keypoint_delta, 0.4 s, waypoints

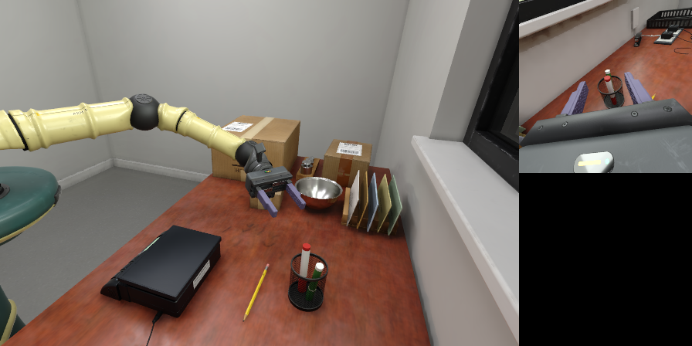R 71 334 534, 44 25 -86, -89 1 -45, 66. Camera 527, 1 42 91, 100 -2 0

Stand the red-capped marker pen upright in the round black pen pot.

done
